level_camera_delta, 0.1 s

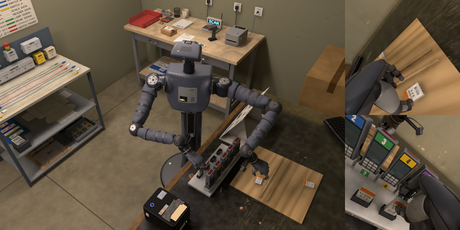R 115 1419 1114, 18 97 -15, 75 -24 -62, 7, tips 15 36 124, 24 57 125, 7 59 124, -10 43 55, -22 42 50. L 470 1441 1061, 8 99 15, -88 0 47, 29, tips 15 -16 124, 15 -77 125, 6 -43 74, -10 -40 66, -22 -39 60. Base. Camera 2362, -3 66 75, 100 4 0

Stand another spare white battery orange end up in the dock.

R499506500499501501493t503520492i498491497m499493497r500500500l501499500 L500500500500500500501t500500500m500499499r500500500l500500500 B500500500
